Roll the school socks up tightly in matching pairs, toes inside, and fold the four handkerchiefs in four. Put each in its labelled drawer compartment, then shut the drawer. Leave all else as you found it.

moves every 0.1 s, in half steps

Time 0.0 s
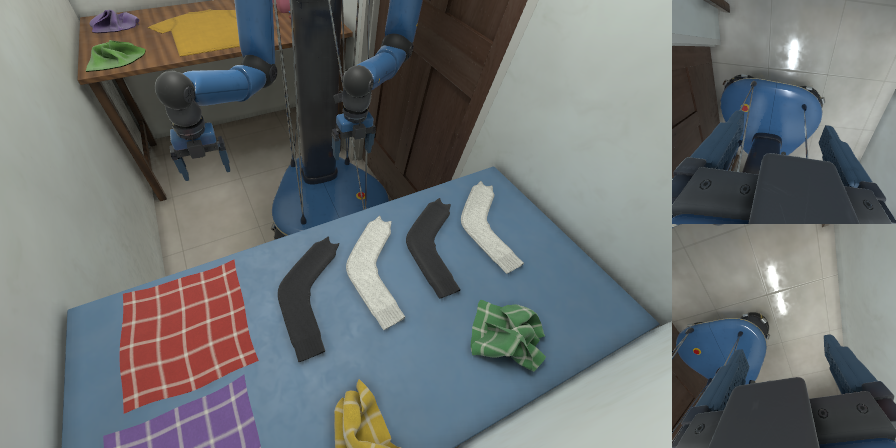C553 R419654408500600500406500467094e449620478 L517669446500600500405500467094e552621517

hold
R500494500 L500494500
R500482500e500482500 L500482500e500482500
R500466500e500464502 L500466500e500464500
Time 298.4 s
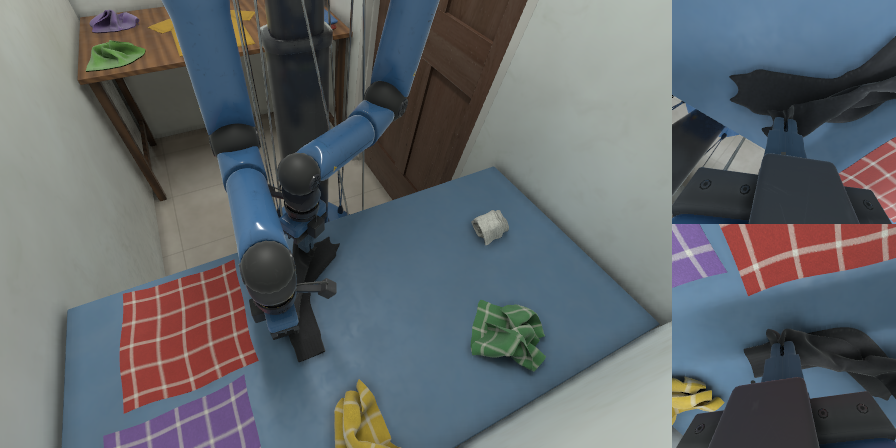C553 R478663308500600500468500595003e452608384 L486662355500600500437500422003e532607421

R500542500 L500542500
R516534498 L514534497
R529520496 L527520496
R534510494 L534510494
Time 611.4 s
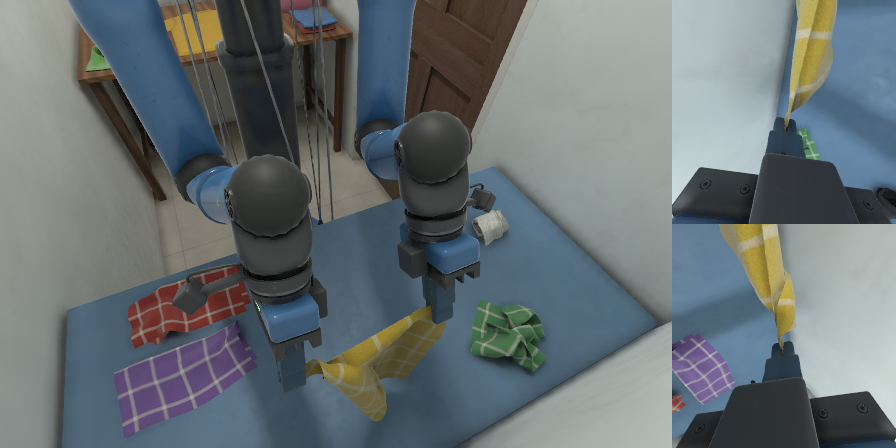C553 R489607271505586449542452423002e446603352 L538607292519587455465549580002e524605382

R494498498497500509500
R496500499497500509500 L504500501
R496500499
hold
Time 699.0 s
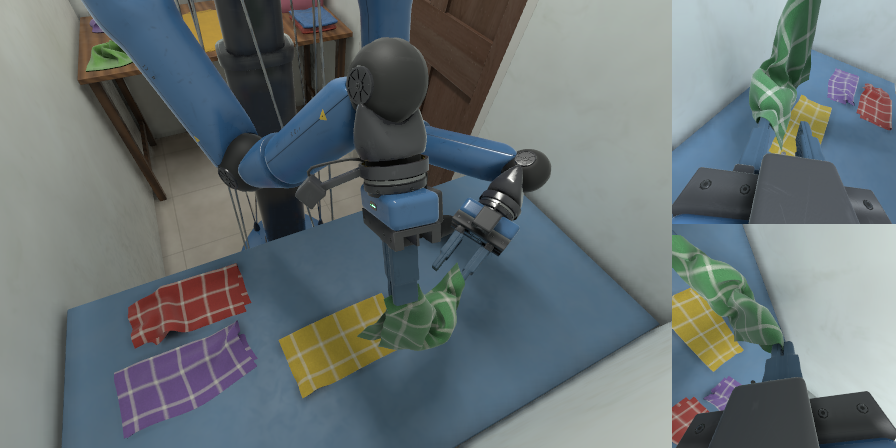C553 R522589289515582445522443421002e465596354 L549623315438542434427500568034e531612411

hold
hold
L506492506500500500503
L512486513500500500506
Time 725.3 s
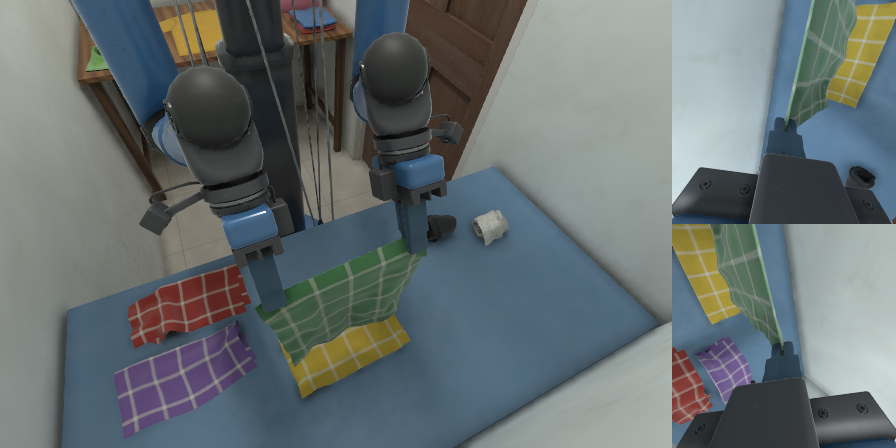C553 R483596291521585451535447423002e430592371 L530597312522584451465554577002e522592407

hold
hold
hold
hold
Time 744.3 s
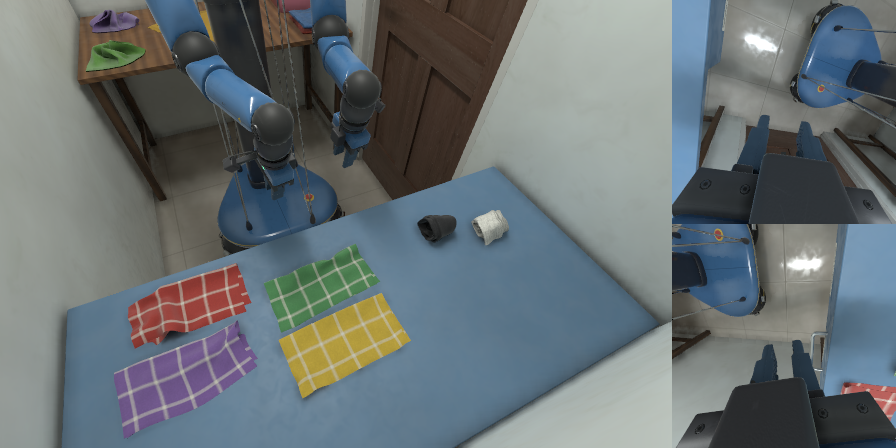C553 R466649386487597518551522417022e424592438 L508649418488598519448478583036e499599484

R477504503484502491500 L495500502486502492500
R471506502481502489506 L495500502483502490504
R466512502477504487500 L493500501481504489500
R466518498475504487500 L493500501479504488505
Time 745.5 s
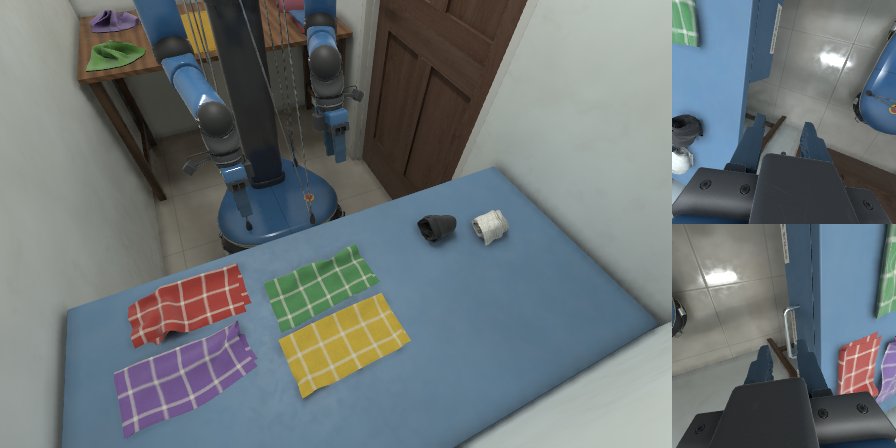C553 R447663382515593467542464417032e397606470 L504649418513595472457531585045e492606514

R473548481474504486500 L493498501477504487500
R475552482474504486500 L493498501477504487500
R478554481475504487500 L493498501479504488500
R481552483479502488500 L493498501480504491500
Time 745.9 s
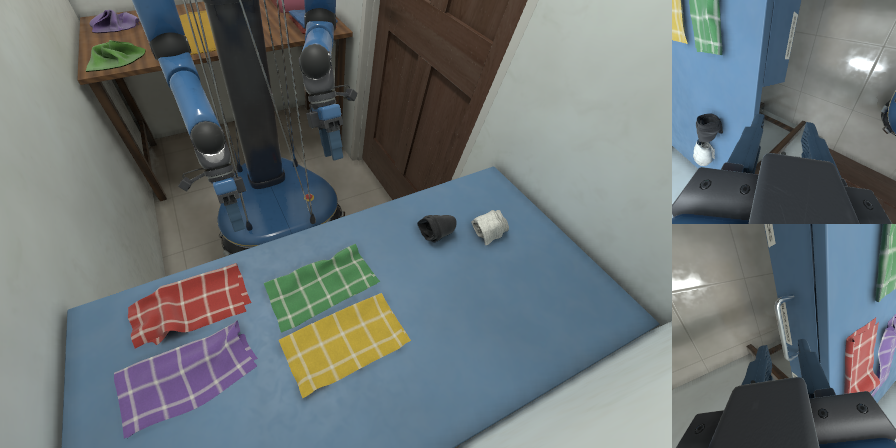C553 R441676377524582447534442426035e392606477 L502648418521586454464551578048e492606524

R487542485484502491500 L496498500484502493500
R489530491489502495500 L498498499489502495503
R494516493493502497500
L500500500498500499500
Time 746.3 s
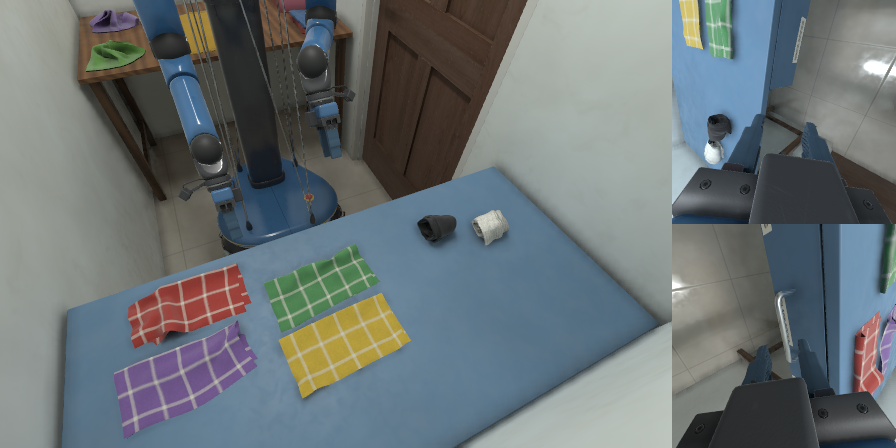C553 R439681375526576441531436430035e392606477 L502648418523582448467557575050e492605529

R500500500500500500500
hold
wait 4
R501500498
hold
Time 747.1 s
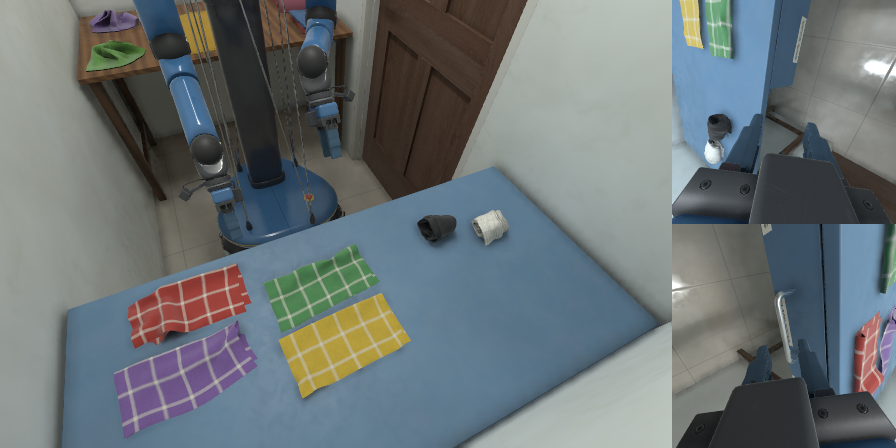C553 R439681375526577441531436430035e392606477 L502648419523582448467557575051e492605529

hold
hold
R501504498500500500497
R502510495500500500495
R505516489
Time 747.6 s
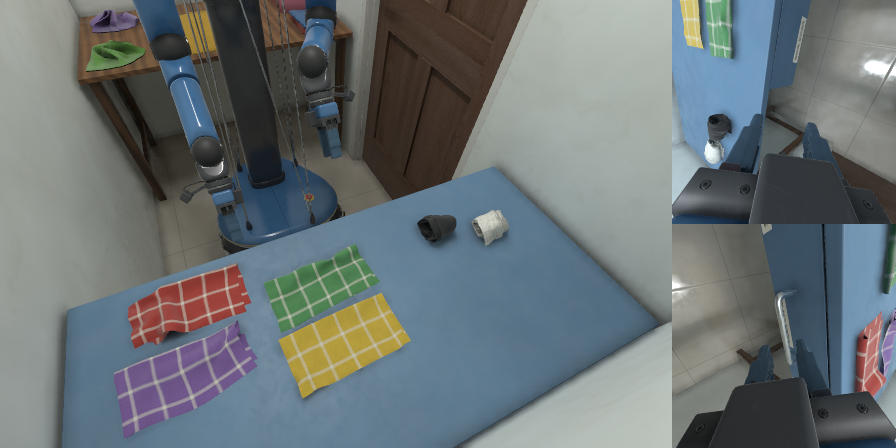C553 R439682375526577441531436430031e393606476 L502648419523582448467557575051e492605529

R507520485500500500496
R506524483
R506526481
R508526482
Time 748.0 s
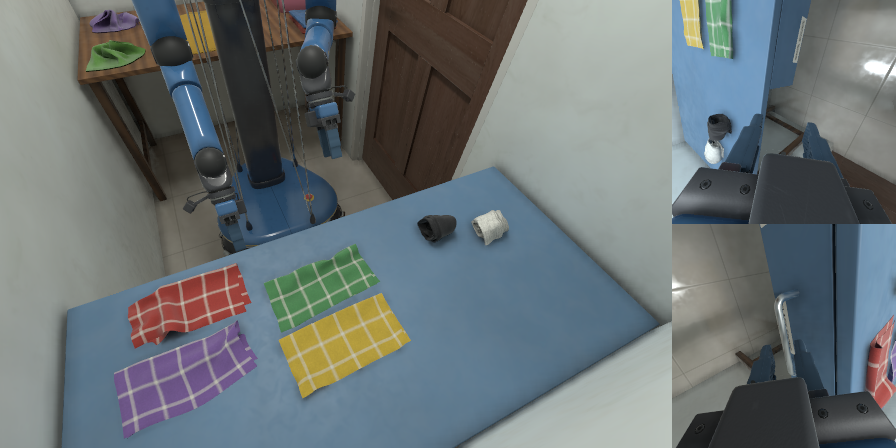C553 R441688370526577441531436430027e396606470 L502648418523582448467557575051e492605529

R509526480
R508524482
R507520484
R506516487
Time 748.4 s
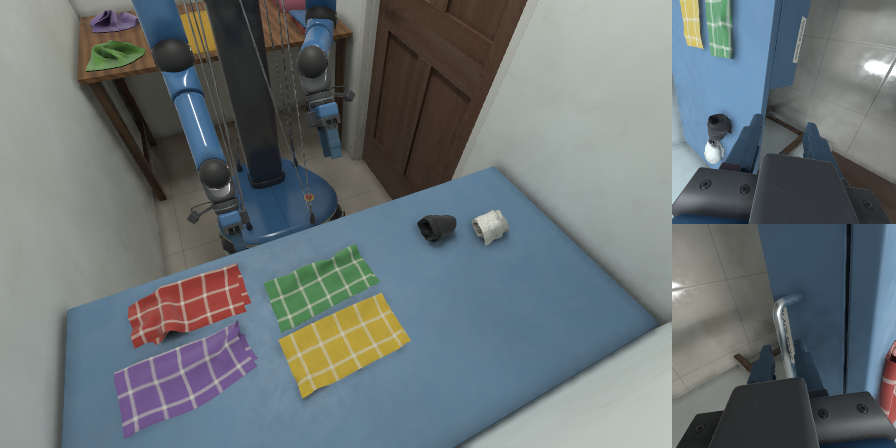C553 R443694366526576441531436430027e399605462 L502648418523582448467557575051e492605529

R504510491
hold
R500500500
hold
hold
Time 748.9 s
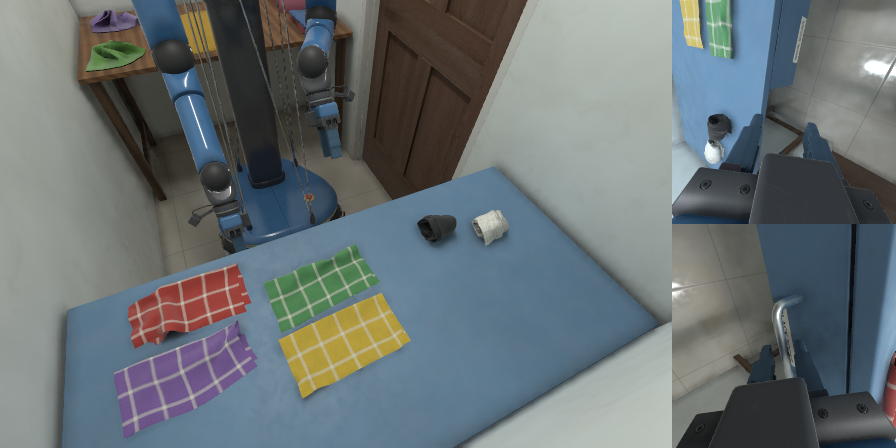C553 R443695366526577441531436430027e400604460 L502648419523582448467557575051e492605529

R500500500500500500473
hold
hold
hold
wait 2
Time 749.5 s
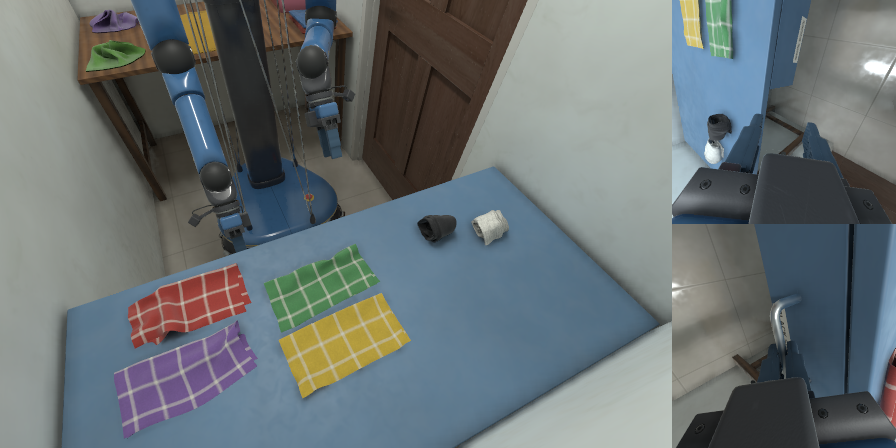C553 R443694365526576441531435430010e400604460 L502648418523582448467557575051e492605529

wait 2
R498502504
R497502507
R495502511
R493502516
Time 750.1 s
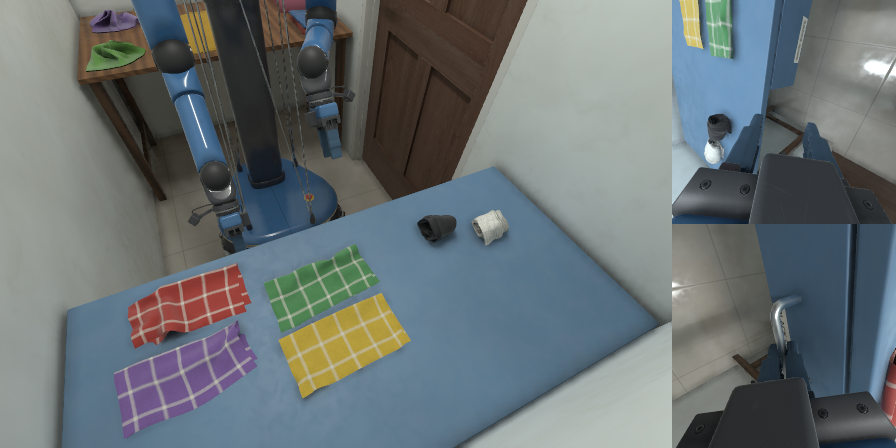C553 R443694366526576441531435431010e400604461 L502648418523582448467557575051e492605529

R491502520 L499498502
R489502524
R487502529
R484502535
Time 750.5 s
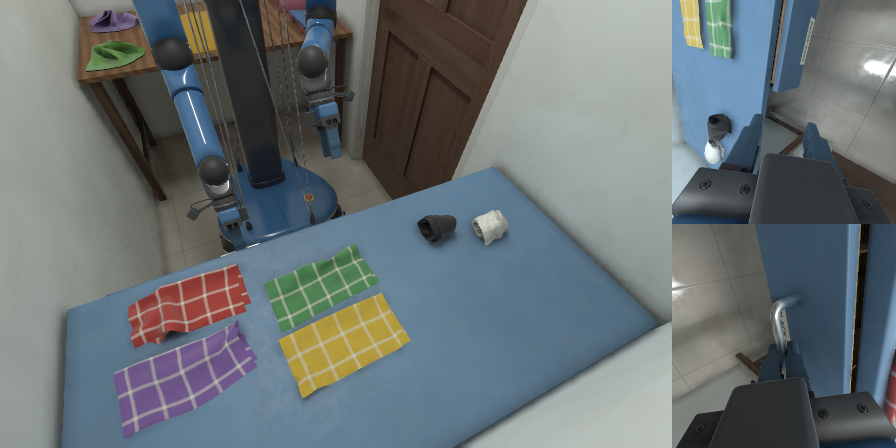C553 R440694371526576441531435431010e398605466 L502648418523582448467557575051e492605529

R483502538
R481502542
R480502544
R480502544
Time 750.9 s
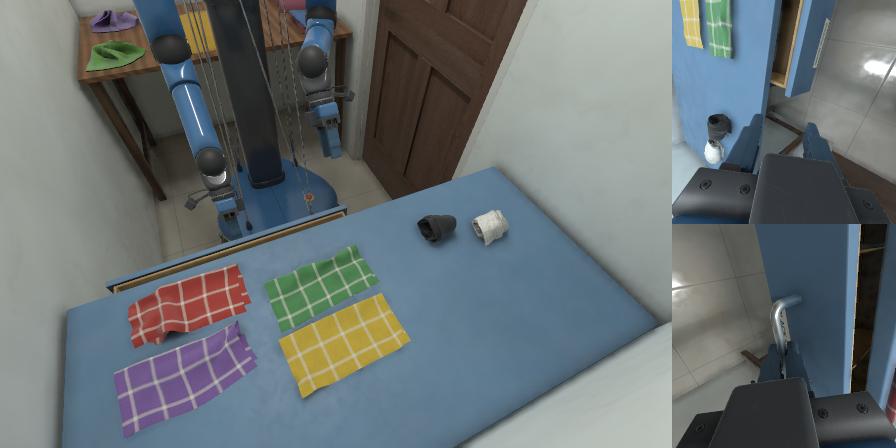C553 R437694379526576441531435431010e394606475 L502648419523582448467557575051e492605529

R480502544
R480502544
R480502544
R481502546
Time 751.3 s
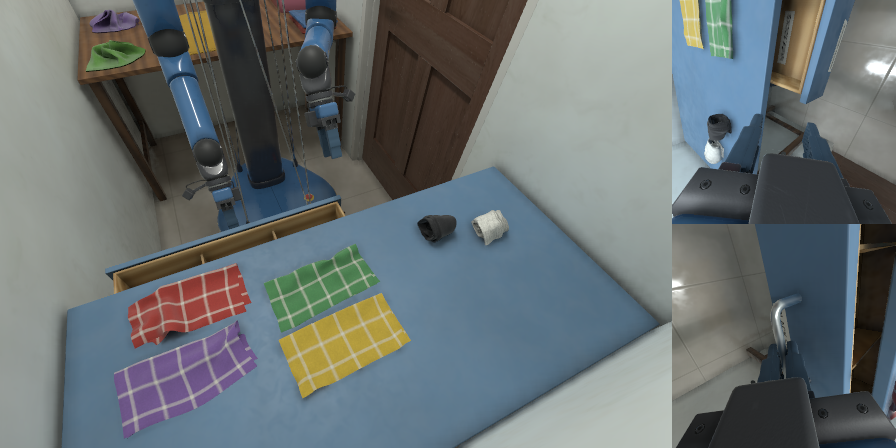C553 R432694389526576441531435431010e390606483 L502648419523582448467557575051e492605529

R481502546
R480502544
R480502544
R482502545
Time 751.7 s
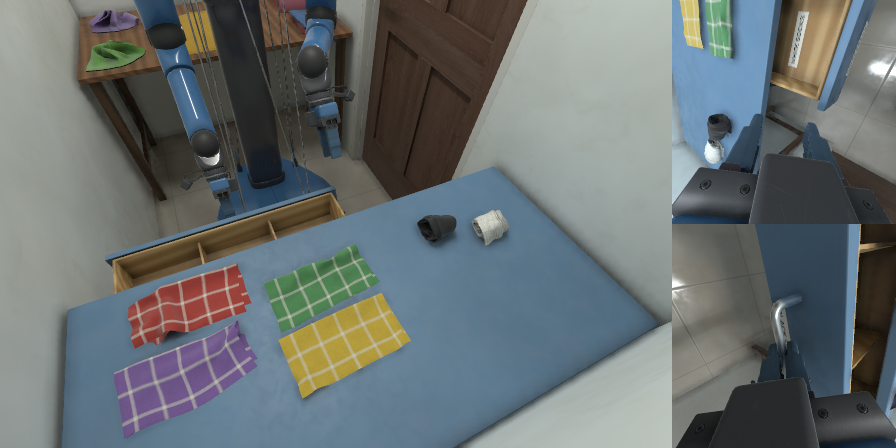C553 R428694398526576441531435431010e386604492 L502648419523582448467557575051e492605529

R482502545
R480502544
R481502546
R481502546
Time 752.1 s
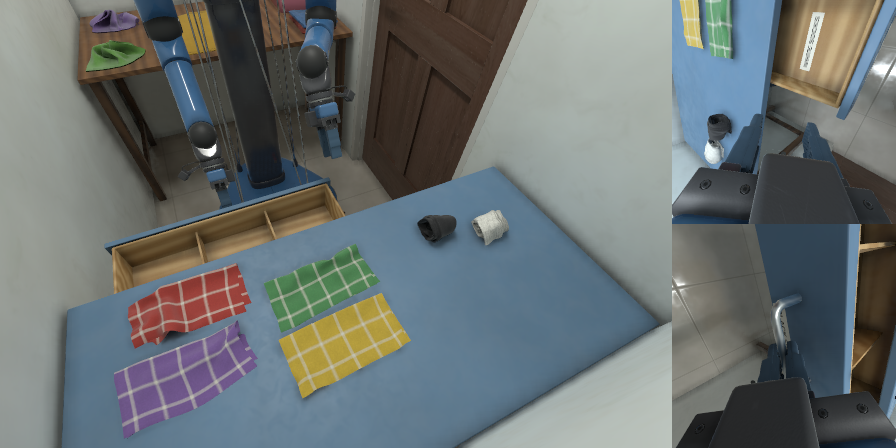C553 R424694407526576441531435431010e382602499 L502648419523582448467557575051e492605529

R482502545
R484502539
R486502535
R488502532
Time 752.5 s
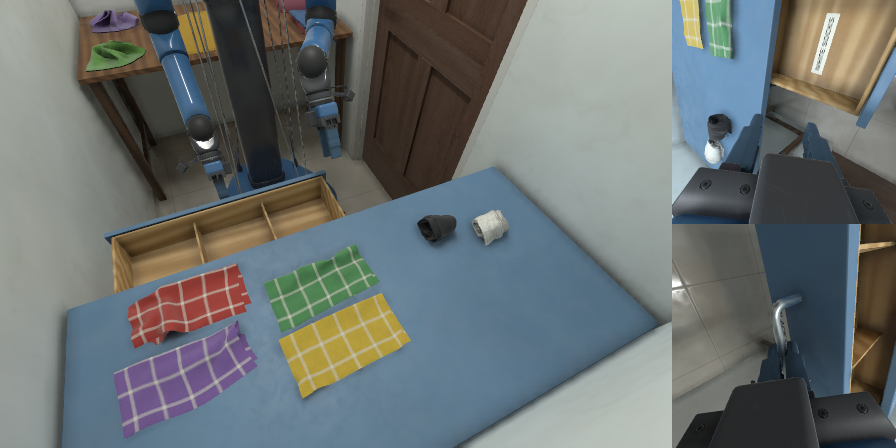C553 R421694415526576441531435431010e379600505 L502648419523582448467557575051e492605529

R489502528
R491502525
R489502530
R487502534
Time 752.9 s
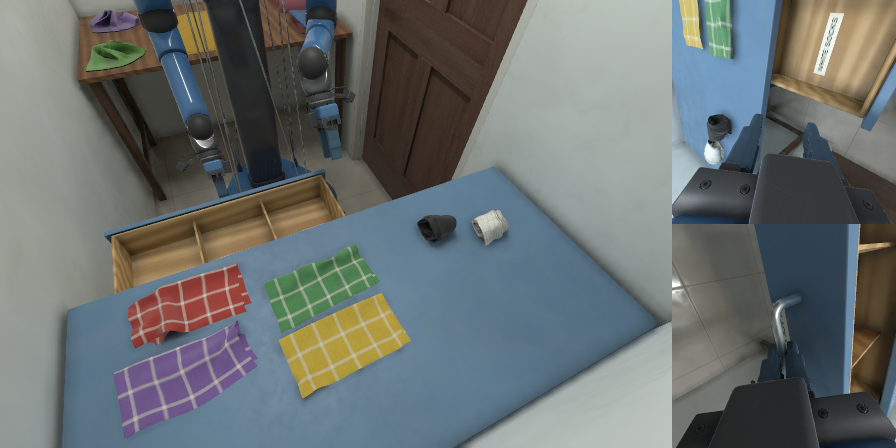C553 R421694415527575440531434431010e378599507 L502648418523582448467557575051e492605529

R486502535
R485502537
R484502539
hold
hold
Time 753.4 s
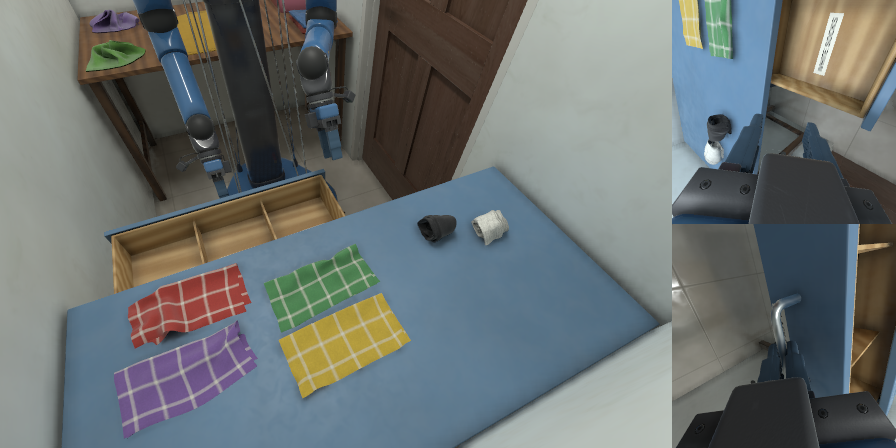C553 R421694415527575439531433432010e378599507 L502648418523582448467557575051e492605529

R486502535
R489502530
R489502528
R491502525
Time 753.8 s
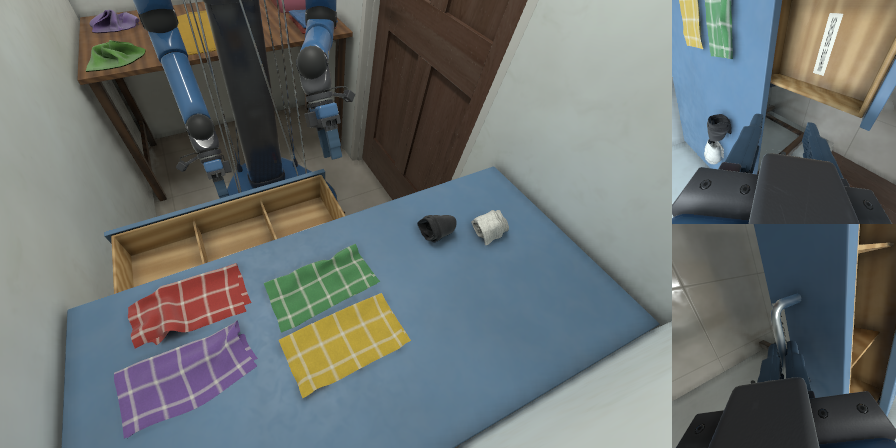C553 R421694415527575439531434432010e378599507 L502648418523582448467557575051e492605529

hold
hold
R492502518
R496502514
R498502510
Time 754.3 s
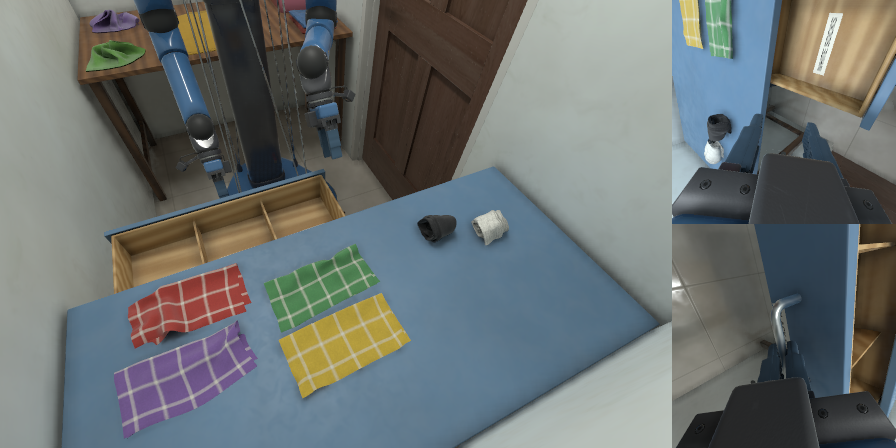C553 R421694415526575440531434431010e378599507 L502648418523582448467557575051e492605529

R498502505504500502518
R500502504
hold
R500500500
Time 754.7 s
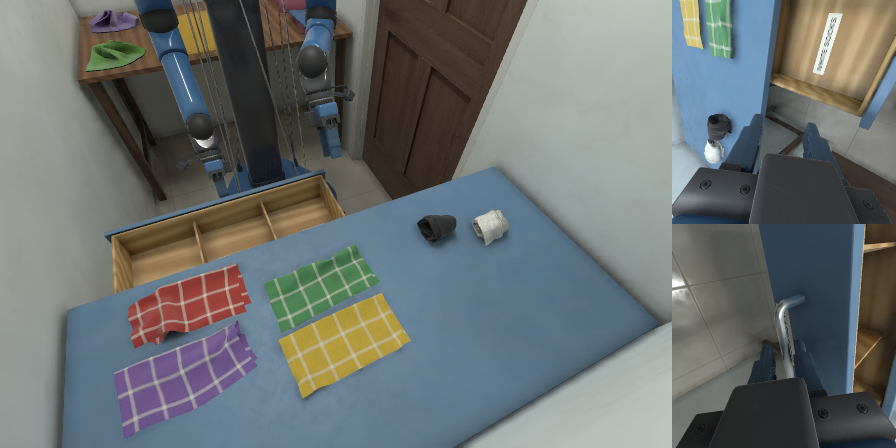C553 R421695416526576441532436430028e378599506 L502648419523582448467557575051e492605529

hold
hold
hold
hold
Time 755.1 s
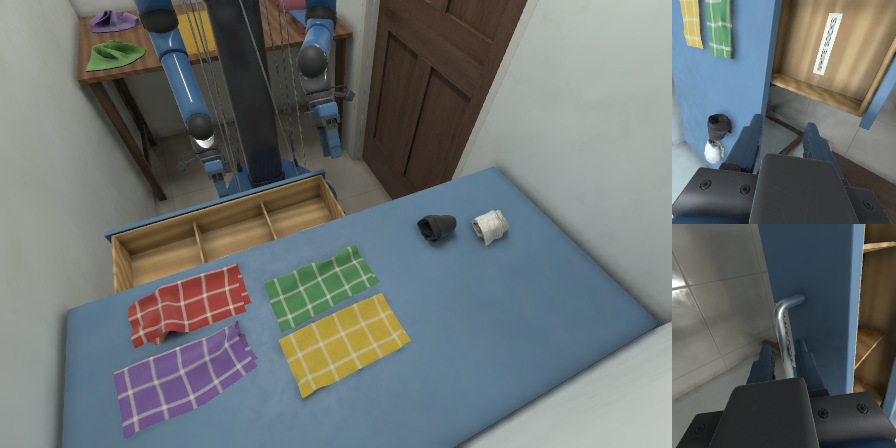C553 R421695416526577441532436430028e378599506 L502648419523582448467557575051e492605529

R495488511
R490476522
R488466527
R488454527500500500505
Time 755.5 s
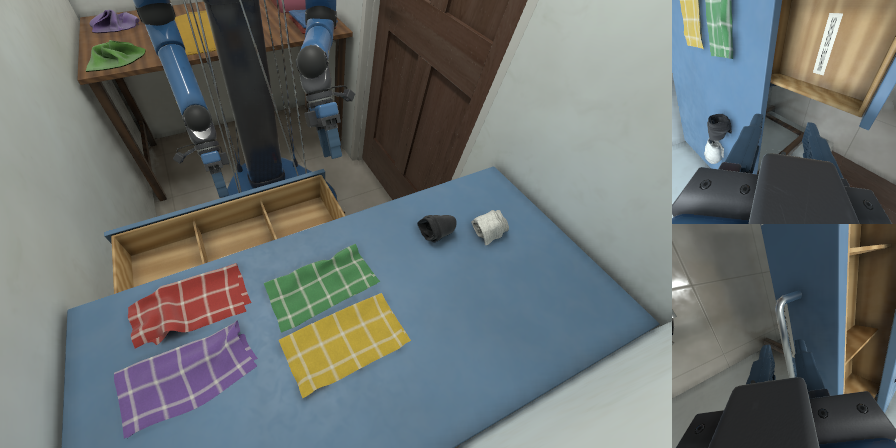C553 R419689421526577441532436430028e375597511 L502648419523582448467557575051e492605529

R488440517505500502500
R489428504511500505509
R488420497513500506500
R486420496513500506504
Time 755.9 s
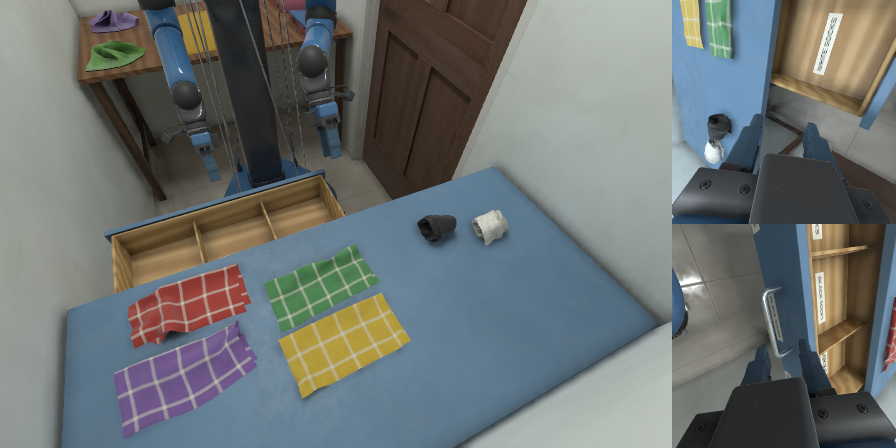C553 R416672422523582448534443425041e375592520 L502648419523582448467557575051e492605529

R484426493513500506500
R481434489515500507504
R479442478515500507500
R479450460515502507505
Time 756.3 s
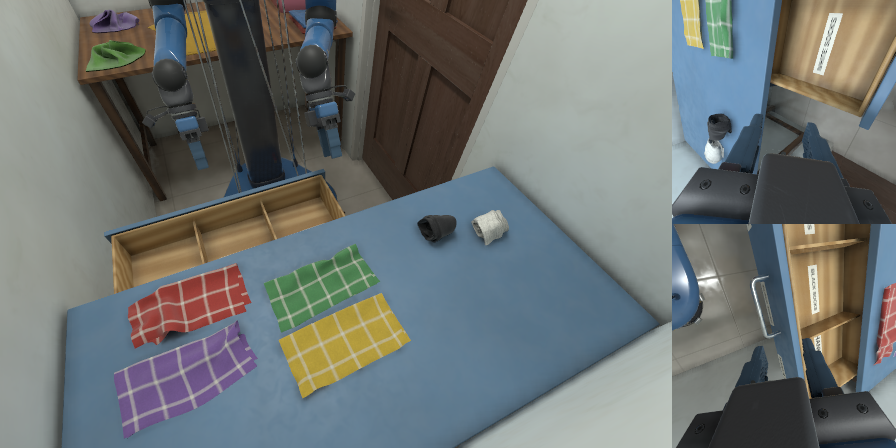C553 R412658418519588457536453419050e382593521 L502648419523582448467557575051e492605529

R478456442515502507500
R479460431515500507504
R479464425515500507500
R480468423515500507500
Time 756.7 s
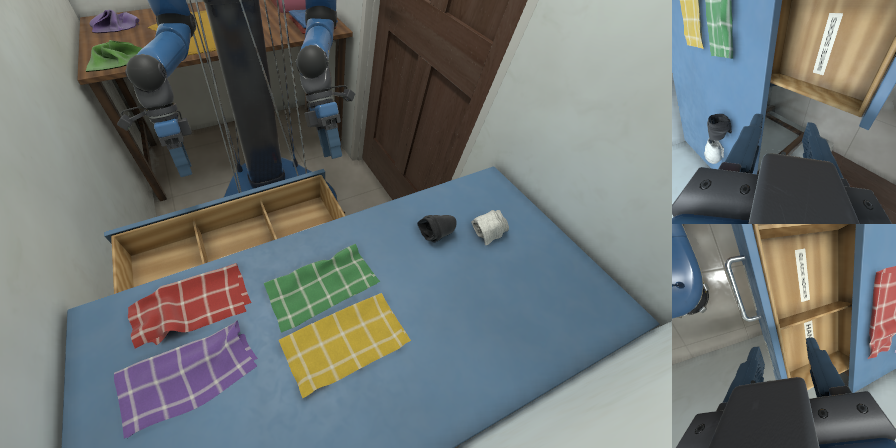C553 R407650405515593466537462415054e390601505 L502648419523582448467557575051e492605529

R481474426515500507500
R484478429515500507500
R486480430513500506500
R487482428511500505500
